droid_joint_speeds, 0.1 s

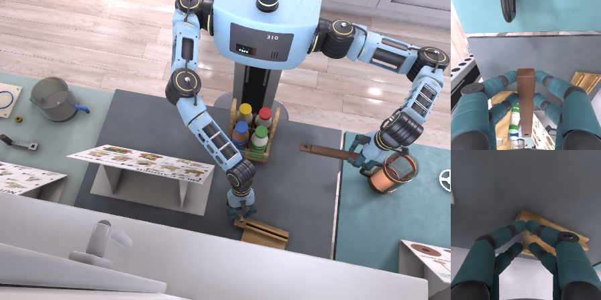R joints 90 -3 -110 52 -89 59 128, 608 53 67, 30 11 -95, -35 93 0, 0, tips 19 -7 130, 19 7 130, -19 12 131, -19 -12 131. L joints 96 85 -78 110 -74 101 27, 401 367 244, 0 -19 -98, 100 -1 1, 18, tips 19 17 130, 19 -17 130, -19 -16 130, -19 17 130. Torso joints 677. Base. Camera 881 44 1286, -37 -7 -93, -21 98 1

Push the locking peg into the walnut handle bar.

[0.28, 0.31, -0.02, 0.55, 0.26, -0.10, -0.51, 1.00, 0.000, 0.000, 0.000, 0.000, -0.009, 0.000, 0.000, 0.000, 0.000, 0.000, 0.000, 0.000, -0.01, 0.46, 0.03, 0.77, 0.15, -0.13, 0.26, 0.98, 0.000, 0.000, 0.000, 0.000, 0.010, -0.010, 0.000, 0.010, -0.009, -0.005, -0.011, -0.015, 0.006, 0.000, 0.000, 0.00]
